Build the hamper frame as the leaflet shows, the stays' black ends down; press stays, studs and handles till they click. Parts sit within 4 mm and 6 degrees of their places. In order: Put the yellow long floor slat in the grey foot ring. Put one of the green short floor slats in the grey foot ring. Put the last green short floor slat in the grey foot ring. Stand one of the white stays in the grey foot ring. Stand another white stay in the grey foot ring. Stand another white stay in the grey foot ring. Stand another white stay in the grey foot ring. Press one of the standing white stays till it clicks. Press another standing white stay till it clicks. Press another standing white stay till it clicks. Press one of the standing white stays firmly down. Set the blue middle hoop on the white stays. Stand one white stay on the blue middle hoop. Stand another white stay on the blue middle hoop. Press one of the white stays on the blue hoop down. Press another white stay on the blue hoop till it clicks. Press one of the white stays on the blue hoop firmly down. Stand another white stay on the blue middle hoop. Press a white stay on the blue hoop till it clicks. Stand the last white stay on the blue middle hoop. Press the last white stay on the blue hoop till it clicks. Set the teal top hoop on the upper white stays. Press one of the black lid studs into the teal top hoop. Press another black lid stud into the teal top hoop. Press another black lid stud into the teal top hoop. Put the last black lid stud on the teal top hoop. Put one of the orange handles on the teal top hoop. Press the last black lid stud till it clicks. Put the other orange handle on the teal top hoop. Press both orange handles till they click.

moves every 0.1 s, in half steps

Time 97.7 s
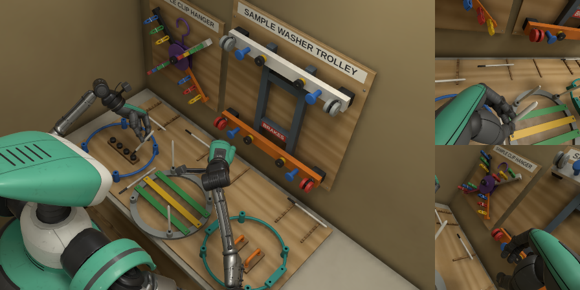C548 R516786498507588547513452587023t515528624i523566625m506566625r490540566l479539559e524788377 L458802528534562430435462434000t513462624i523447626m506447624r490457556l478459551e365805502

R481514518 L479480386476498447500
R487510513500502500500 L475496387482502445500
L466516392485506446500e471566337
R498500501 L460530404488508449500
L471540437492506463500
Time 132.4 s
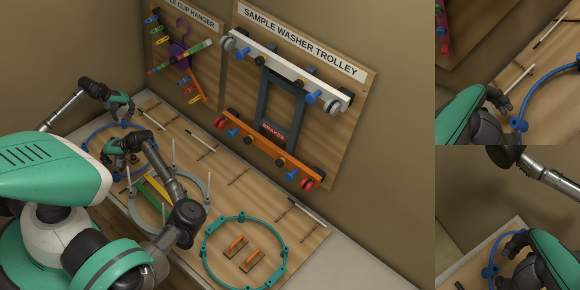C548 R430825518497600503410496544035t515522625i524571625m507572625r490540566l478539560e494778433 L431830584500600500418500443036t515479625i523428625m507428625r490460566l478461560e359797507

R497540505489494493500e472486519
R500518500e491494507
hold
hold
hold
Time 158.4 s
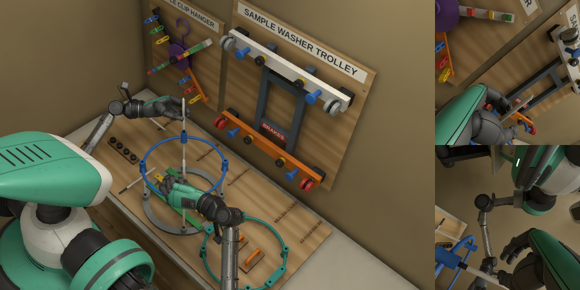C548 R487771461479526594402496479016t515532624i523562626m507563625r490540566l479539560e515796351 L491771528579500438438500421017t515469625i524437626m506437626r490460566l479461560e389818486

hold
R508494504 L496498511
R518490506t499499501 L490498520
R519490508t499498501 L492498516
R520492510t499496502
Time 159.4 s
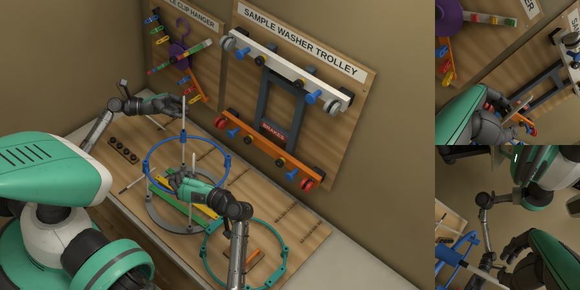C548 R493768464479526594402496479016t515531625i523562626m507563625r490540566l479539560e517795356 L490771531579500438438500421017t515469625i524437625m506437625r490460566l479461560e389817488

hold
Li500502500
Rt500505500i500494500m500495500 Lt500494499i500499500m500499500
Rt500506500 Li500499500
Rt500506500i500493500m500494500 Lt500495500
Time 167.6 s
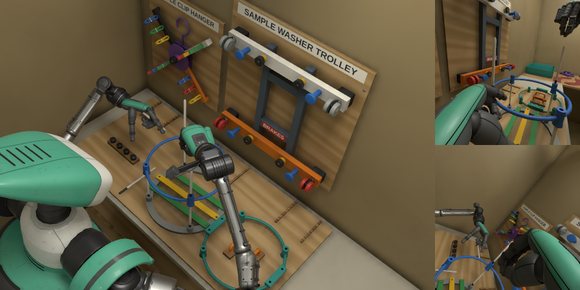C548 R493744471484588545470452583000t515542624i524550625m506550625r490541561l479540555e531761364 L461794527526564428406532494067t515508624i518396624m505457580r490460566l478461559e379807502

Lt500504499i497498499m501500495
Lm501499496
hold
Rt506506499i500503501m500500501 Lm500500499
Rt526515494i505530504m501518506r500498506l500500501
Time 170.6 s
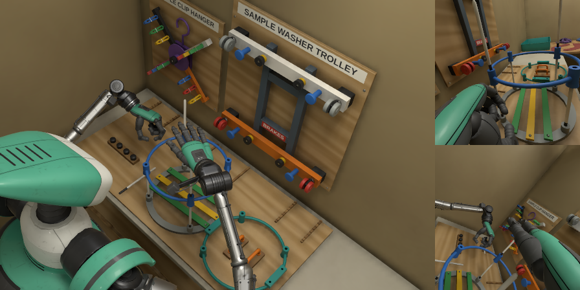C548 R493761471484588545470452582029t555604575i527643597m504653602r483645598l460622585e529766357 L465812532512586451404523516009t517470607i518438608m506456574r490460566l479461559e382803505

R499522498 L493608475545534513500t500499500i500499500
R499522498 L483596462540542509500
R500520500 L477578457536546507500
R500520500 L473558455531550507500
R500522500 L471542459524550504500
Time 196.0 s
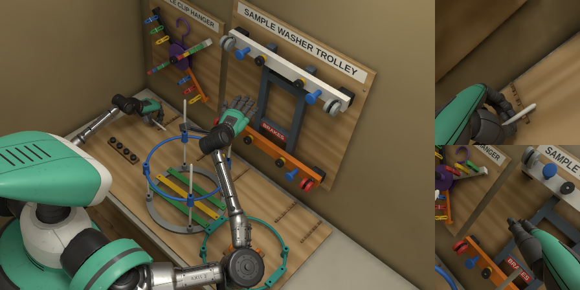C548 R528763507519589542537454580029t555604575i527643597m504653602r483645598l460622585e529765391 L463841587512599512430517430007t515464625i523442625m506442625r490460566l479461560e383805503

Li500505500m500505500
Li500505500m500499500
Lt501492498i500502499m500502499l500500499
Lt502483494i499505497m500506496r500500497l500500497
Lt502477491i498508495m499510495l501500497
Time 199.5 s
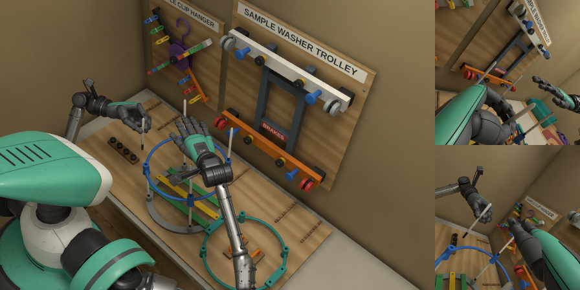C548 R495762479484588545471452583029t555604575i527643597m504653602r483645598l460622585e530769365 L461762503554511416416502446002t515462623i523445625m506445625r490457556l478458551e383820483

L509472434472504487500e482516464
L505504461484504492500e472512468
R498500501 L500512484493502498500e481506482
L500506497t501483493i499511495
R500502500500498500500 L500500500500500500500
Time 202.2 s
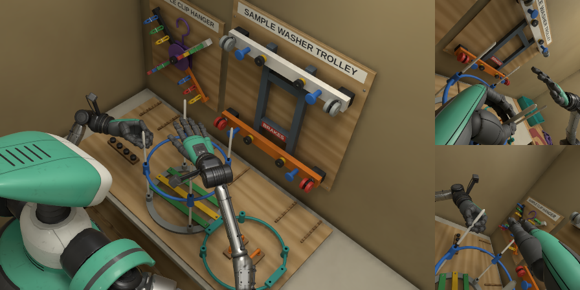C548 R494762478484588545470452583029t555604575i527643597m504653602r483645598l460622585e530769365 L462770495552501415415495448002t515463623i523446625m506445625r490457556l478458551e375824473

R500490500 Lt501491497i499505498m500505497
R500480500 Lt499500500i500501500m500501500
R500474500 L498502501t500501500i500499500m500499500
R501474502 L498502504t500501500i500498500m500498500
R498474501 L491502515t500501500i500498500m500498500
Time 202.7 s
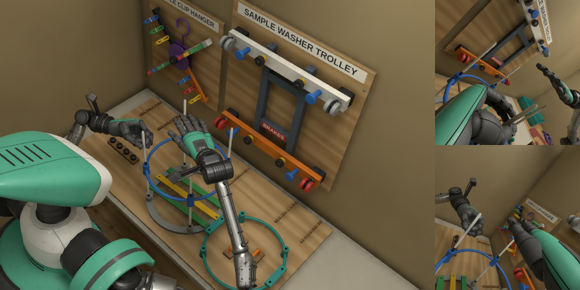C548 R494757478484588545470452583029t555604575i527643597m504653602r483645598l460622585e530767367 L462770496552501415415495448006t515465624i523444625m506443625r490457556l478458551e375824473

R497476502 L480500526t500502500i500497500m500497500
R486484511504502499500e503490510 L462506522498504501500t500509500i500491500m500491500r500502504l500501503
R472494519508502497500 L445518510497510502500t500513500i500486500m500487500
R458508528509502495500 L432542485498518504500t500510500m500489500r500502507l501502506
R449518535510504497500 L427562458501524507500l501501503
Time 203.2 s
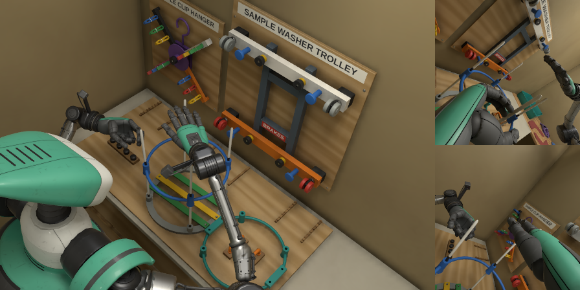C548 R489755482486586549470449581029t555604575i527643597m504653602r483645598l460622585e531766371 L450775498546501411412493454031t515476624i524431625m506430625r490459560l478460554e369824472

R444522539510506497500 L440578440506526508500r500500504
R442520540509508498500 L461588431512528506500r500500502l500500502
R441516541504510499500 L487594429520528502500r500500502e479502450
R441510541501512502500 L510594429527526502500r500500502
R441500541498516501500 L532592427535522503500l500500502
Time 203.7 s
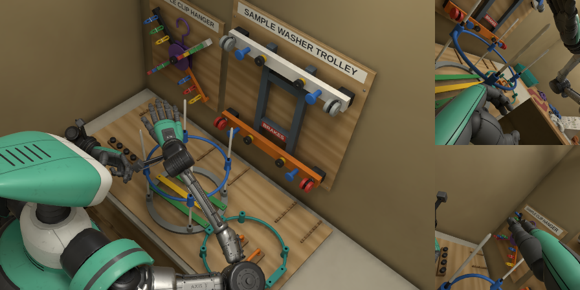C548 R473759494490584554476445580029t555604575i527643597m504653602r483645598l460622585e529769386 L442799480524516404403493475034t515478624i524429625m506428625r490460565l478461558e360824458

R440492540495518504500 L544588427542518502500
R442488533491518505500 L557580430548516500500
R447490526488518504500 L568572431554512501500
R465500517492514503500 L573562435560508501500l501500500e516504500
R482514506495506504500 L574552439561504503500e522506503
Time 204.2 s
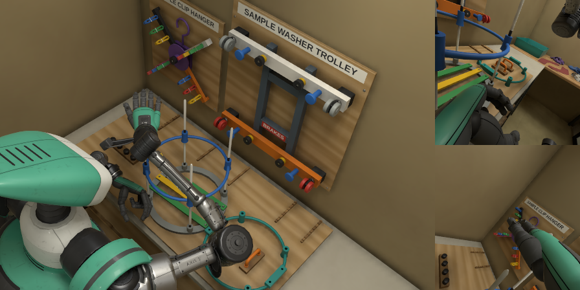C548 R459758502495587548491451587029t555604575i527643597m504653602r483645598l460622585e523765407 L457822461510558419401500488034t515478624i524429625m506428625r490459566l478461559e362825456

R496522501498502501500 L574542442561502503500e526506507
R500524500 L569532446562500502500e533506510
R499524498 L564522452564500503500e543506509
R500524500 L558512454562498505500e553504525
R500524500 L554504455559496504500e561500541
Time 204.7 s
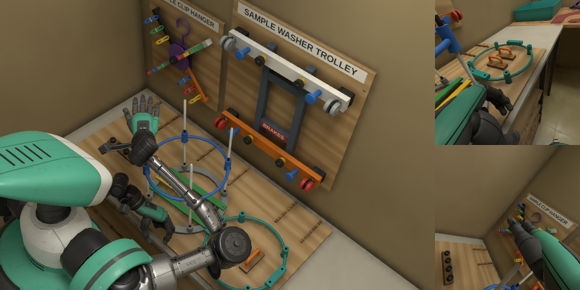C548 R458764502495588548493452587029t555604575i527643597m504653602r483645598l460622585e522769407 L475832448505593464400502491034t515478624i524429625m506428625r490459566l479461559e373826460

R500526500 L545502457558496506500e572494553
R500522500 L533496464547498504500e571490548
R500520500 L522496473532500505500e560488534
R499512498 L512498486517500502500e535492518
hold
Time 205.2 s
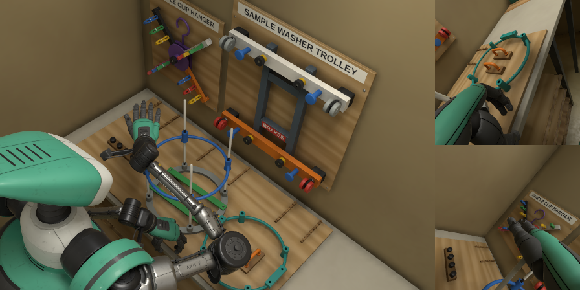C548 R458770502495588548493452587029t555604575i527643597m504653602r483645598l460622585e522772405 L483832441501600500400501490034t515478624i524429625m506428625r490459566l479461559e389824470

hold
hold
R498510504495500497500
R496520508489500493500
R495522507491500495500
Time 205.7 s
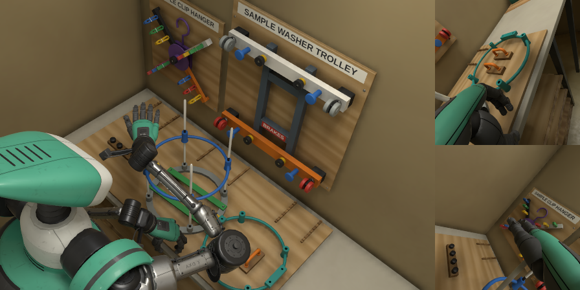C548 R458772502497590544491456589029t555604575i527643597m504653602r483645598l460622585e522771407 L483832441502600500400502490034t515478624i524429625m506428625r490459566l479461559e388824470

R495522504
R498522501 L499498498
R500522497
R502528499e503508490
R501534502
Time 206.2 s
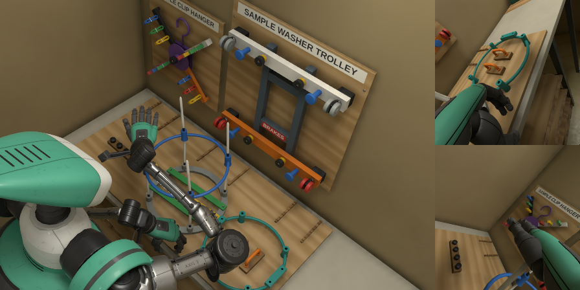C548 R457775502498590543491457590029t555604575i527643597m504653602r483645598l460622585e521772407 L482832441502600500400502490034t515478624i524429625m506428625r490459566l479461559e388824470

R502534503
hold
R505534506500500500500
hold
hold
R502516503
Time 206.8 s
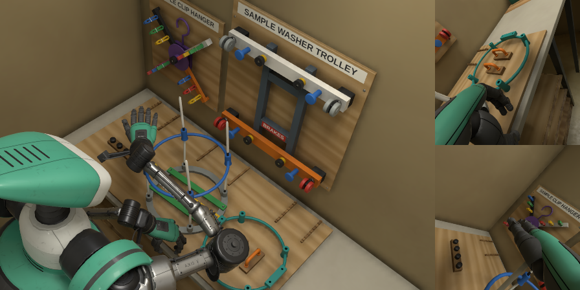C548 R457776502498591542490458590029t555604575i527643597m504653602r483645598l460622585e521771407 L482832441502600500401502490034t515478624i524429625m506428625r490459566l479461559e388824470

R500502500
R500500500
R500500500503500500500
hold
hold
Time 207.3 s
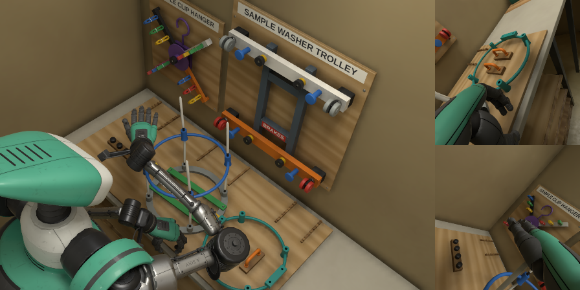C548 R457775502498591542491458590029t555604575i527643597m504653602r483645598l460622585e521771407 L482832441502600500400502490034t515478624i524429625m506428625r490459566l479461559e388824470

hold
R498498501 L500496500
R497484500e487510503 L500484500e499486488
R497464500e476508501 L500466500e495468481
R496450498502500499500e474492500 L500450500e495456481
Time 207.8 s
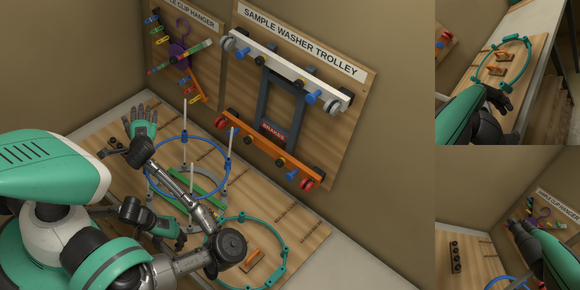C548 R457771502498590542491458590029t555604575i527643597m504653602r483645598l460622585e519772408 L483828441502600500401502490034t515478624i524429625m506428625r490459566l479461559e388821468

R498446497e476484501 L499446498e499456483
R499454498e479482499 L499456498e497458487
R501462502e482480496 L500462500e493458491
R501462502e482478496 L501462502e494458489
R501464502e482480496 L500462500e494458489
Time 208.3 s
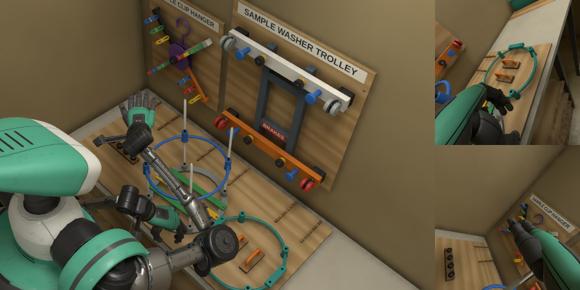C548 R457758502499590543490457590029t555604575i527643597m504653602r483645598l460622585e513767407 L483815441502600500401502490034t515478624i524429625m506428625r490459566l479461559e388809464

R500472500e481486495 L499470498e490460490
R498484501e481498495 L500484500e489470489
R498496501498500501500e486506498 L498498501e491488492
R501502502
hold
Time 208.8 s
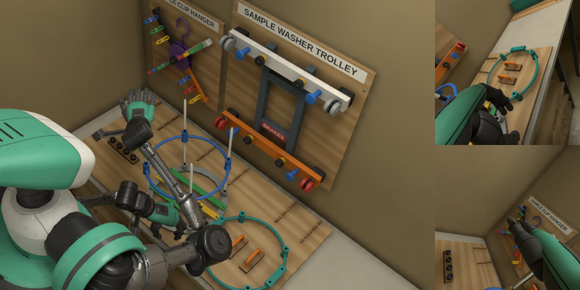C548 R457755502498591542491458590029t555604575i527643597m504653602r483645598l460622585e509766407 L482811441502600500401502490034t515478624i524429625m506428625r490459566l479461559e385803462

hold
hold
Le506494523
L502496499e513482559
Le519472579
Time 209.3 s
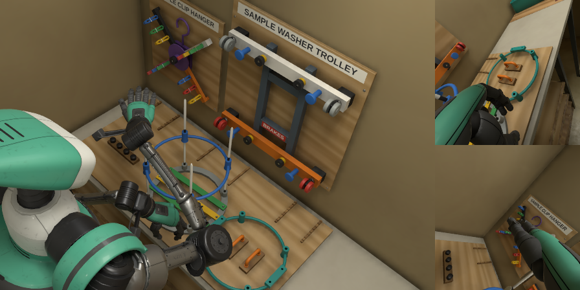C548 R457754502498591542491458590029t555604575i527643597m504653602r483645598l460622585e509766407 L482811441502600500400502490034t515478624i524429625m506428625r490459566l479461559e387802468

Le520464584
Le522460580
L500496500e522454574
Le524450570
Le525446564
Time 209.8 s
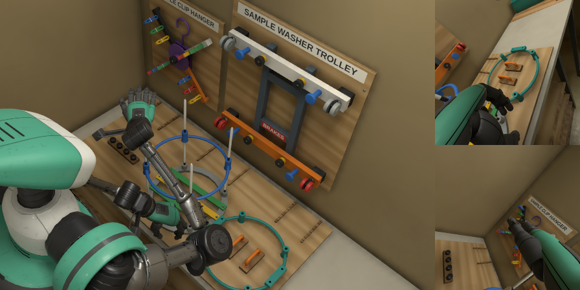C548 R457754502498591542491458590029t555604575i527643597m504653602r483645598l460622585e510766407 L482811441502600500400502490034t515478624i524429625m506428625r490459566l479461559e393790489

L501498502e526442559
Le528438555
Le528434549
Le523448536
hold
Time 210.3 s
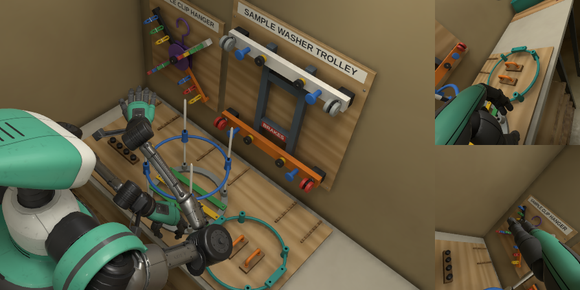C548 R457754502498591542491458590029t555604575i527643597m504653602r483645598l460622585e509766407 L482811441501600500400502491034t515478624i524429625m506428625r490459566l479461559e400775503

hold
hold
hold
Rt501500500i500500501
Rt515488507i499494508m500497504r500497504
Rt523461524i498484516m501484513r501470520l501488511
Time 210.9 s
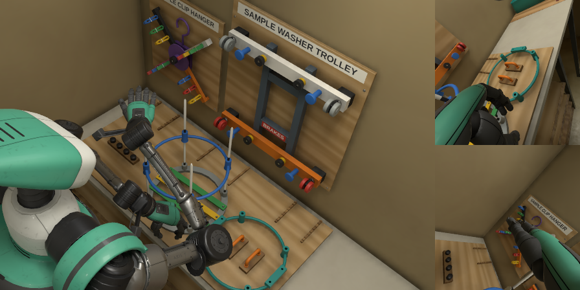C548 R457754502498591542491458590030t556603575i527643597m504653602r483645598l460622585e510766407 L482811441501600500400501491034t515478624i524429625m506428625r490459566l479461559e400774503

Rt509432541i498475521m502470520r504420515l508450518
Rt470413542i498475517m502465517r507403474l516422494
Rt444425527i498478512m501470509r506432451l516434464
Rt449449508i499487506r503476458l517471459
Rt470475498l506496479
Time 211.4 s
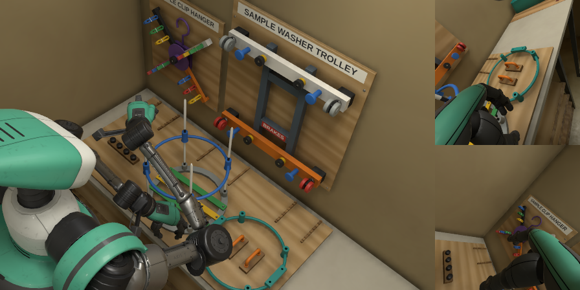C548 R457754502498591542491458590094t527498626i524606624m506608625r490540573l479539567e510766407 L482811441501600500400501491034t515478624i524429625m506428625r490459566l479461559e400774503

Rt489489497r500500494l501499494
R494500499t496504500i500496501m500495501r500501496l500500497
R480498500t499511501i500490501m500490501 L503500500
R464498500t499513500i500489500m500487500 L506502501
R459498499t500512500i500492499m500489500 L508504501
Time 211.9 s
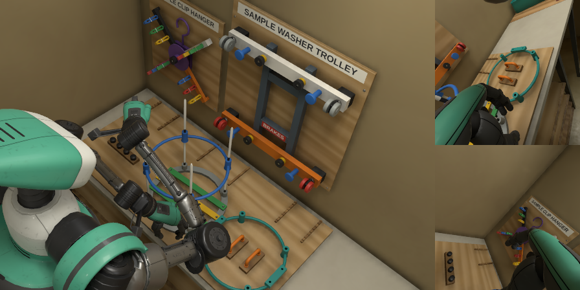C548 R453754502498591542491458590081t515499625i523595626m506597626r490540566l479539560e508766409 L483811441501600500400501491034t515478624i524429625m506428625r490459566l479461559e400774503

R459498499t500511500i500492499m500489500 L510506500500502500500
R460496501t500513500i500488500m500488500 L510506500
R460498501t500512500i500488500m500488500 L512506499503502500500
R460498501t500510500i500488500m500488500 L513508497503502500500
R473490498500502500500t500499500i500499500m500499500 L516508498503502500500
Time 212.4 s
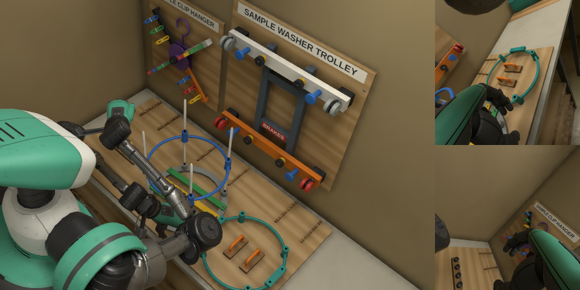C548 R442754502498591542491458590046t515517624i523578625m506579626r490540566l479539560e503765416 L486813441501600501400501493034t515478624i524429625m506428625r490459566l479461559e402775502

R514474489494506502500t500506499i500497500m500497499r500500499l500500499 L516510498503502500500
R558464480488512504500t500501500i500497500m500496500r500500499e528470491 L516510498503504500500
R594468474485516507500t500503500i500495500r501500500e552456469 L520510497
R615478471485518507500t500502500i500496500m500496500r500500501l501500500e554468452 L522510496501504502500
R621494469484518505500t500508499i500496499m500497499r500500499e545490444 L522510496501506502500
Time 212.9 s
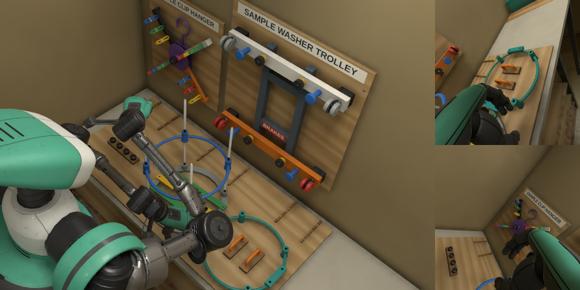C548 R459747497499594533503467594038t515520624i523573625m506573625r490540566l479539559e511758411 L491816440500600503400500496034t515478624i524429625m506428625r490459566l479461559e406775500

R618510469484518505500t500499500i500499500m500499500r499500500e537502440 L522510496502506499500
R615526471485518504500t500501500i500499500m500499500 L520510497502504499500
R612536471485518504500t500498501r500500501 L519510495500506500500
R611544469487518503500e516522436 L520510497500506500500
R608552469490516503500e511526436 L522510498500506500500
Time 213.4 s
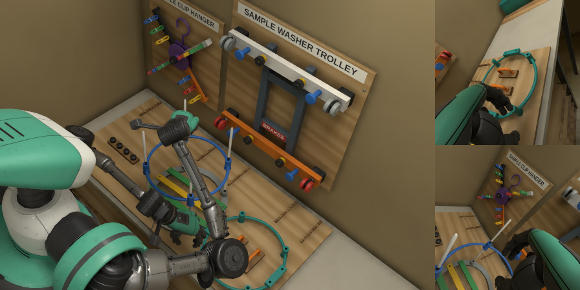C548 R487753489499598521519480596034t515522624i523571625m506572625r490540566l479539559e519761393 L496819439500600504400500501034t515478624i524429625m506428625r490459566l479461559e410774497

R602558468490516503500 L522508498500508500500
R598564466488516501500 L522508498498508501500
R597566467490516500500 L521508501497508500500
R594570467491514502500 L521508504499510498500
R591574464491514502500 L521508507499510498500
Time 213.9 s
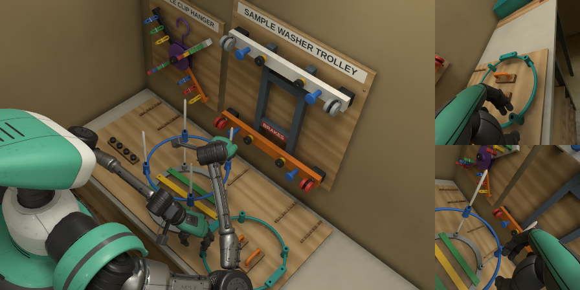C548 R517773479499599511534490593035t515522625i523571625m506572625r490540566l479539559e520766376 L503822439500600504400500509034t515478624i524429625m506428625r490459566l479461559e413774496

R588576464493516501500 L519508505497508500500
R587578462494516499500 L519508508497506500500e507492502
R585578459494514499500 L516508508497506500500
R583580457494514499500 L513508507497508500500
R582580456494514499500 L511508507499506498500
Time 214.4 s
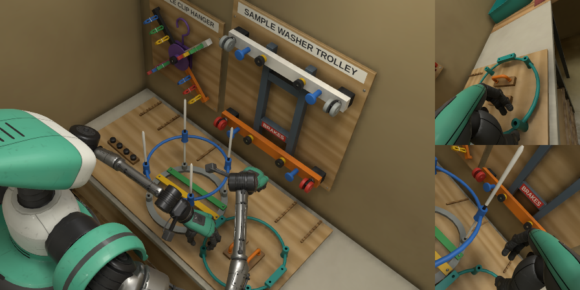C548 R541794468499600505547496588035t515522625i523571625m506572625r490540566l479539559e519768363 L508824441500600501401500516034t515478624i524429625m506428625r490459566l479461559e414772496

R581578454496514501500 L509508508499504498500
R580576450497516500500 L507510505
R579576448499516498500 L502512503
R579574445498514497500 L500510500
R578570441499514498500 L500508500
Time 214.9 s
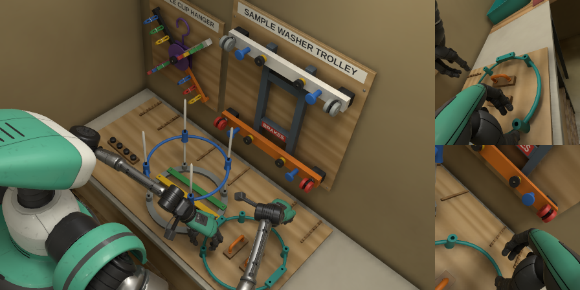C548 R563816454500600502558499581035t515522625i523571625m506572625r490540566l479539559e517770356 L509827443501600501402501518034t515478624i524429625m506428625r490459566l479461559e414773496

R570566443499514498500 L500508500
R546556459499510498500 L500506500
R524542479 L500504500
R508522491
hold
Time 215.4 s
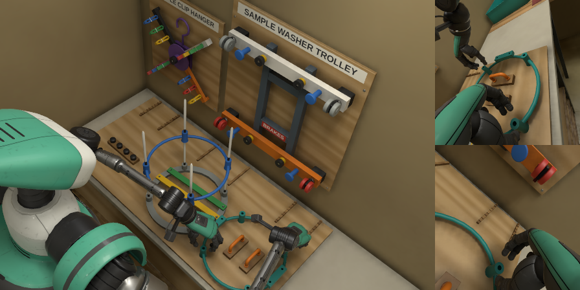C548 R575829444500600501564499577035t515522625i523571625m506572625r490540566l479539559e515772354 L509829442501600501402501518034t515478624i524429625m506428625r490459566l479461559e414773495

hold
hold
hold
R498512501 L498512501499502498500
R498524501 L498524501
R498528501500502500500 L498530501
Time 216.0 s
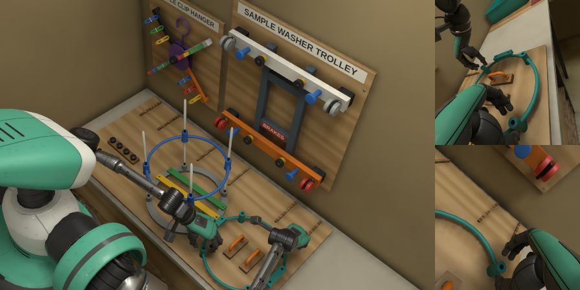C548 R575832444500600501564499577035t515522625i523571625m506572625r490540566l479539559e515773354 L509831443501600500402501519034t515478624i524429625m506428625r490459566l479461559e414774495

R498524501 L498526501
R500516500 L498516501
hold
hold
hold
Rt500506499i500496500m500496500 Lt500496500i500504500m500505500
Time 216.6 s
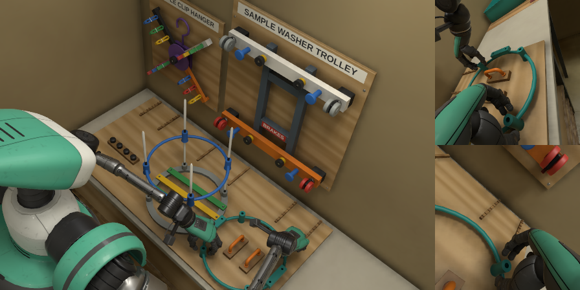C548 R575835445500600501565499576034t515522625i523571625m506571625r490540566l479539559e514774355 L509835443501600500402501519034t515478624i524429625m506429625r490459566l479461559e413776494

hold
Rt500506500i500496500m500496500 Lm500505500
Ri500496500m500495500 Lt500497500i500504500m500505500
Rt500503500i500496500 Lm500505500
Rt500504500i500496500m500495500 Lt500497500i500504500m500505500
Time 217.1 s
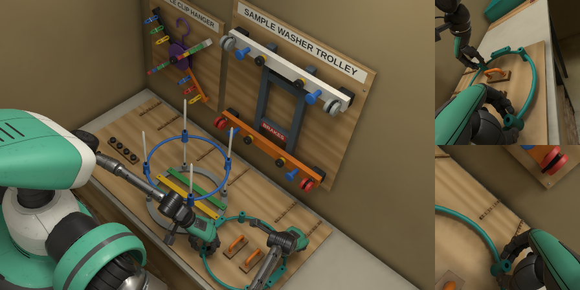C548 R575835445500600501565499576020t515529624i523564625m506564625r490540566l479539559e514774355 L509835443501600500402501519021t515472624i524435625m506437625r490459566l479461559e413776494

Rt500504500i500496500m500495500 Lt500497500i500504500m500505500
Rt500504500i500496500m500495500 Li500504500m500505500
Rt500499500i501500500m500495500 Lt500497501i500504501m500500499
Rt500505498i500498499m500499499 Lt500497500i500504500m500499499
Rt501514496i499495498m500496498r500500498l500501498 Lt500498499i500501499m500503499
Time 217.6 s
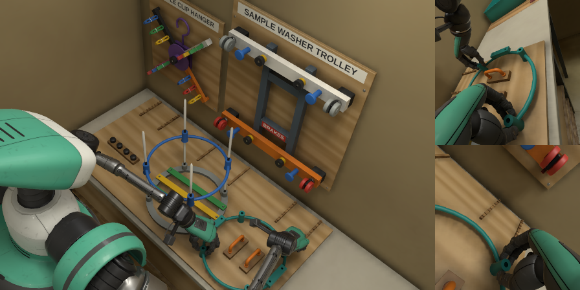C548 R575835445500600501565499576014t515531624i524562625m506559625r490540566l479539559e514774355 L509835443501600500402501519016t515470625i524439626m506439625r490459566l479461559e413776494

Rt502520493i498492497m500494496r500500497l500500497 Lt501490497i499504498m500507498r500500498l500500498
Rt501515495i499493498m500495497r500500497l501500497 Lt501489497i499505498m500507498r500500497
Rt501514496m499495498r500500497l501500497 Lt501488497i499507498m499507498l501500497
Ri499492498r500500497 Lt501487496m499507497r500500497
Rr500500497l500500498 Lt501486496i499508498m499508497r500500497l501500498
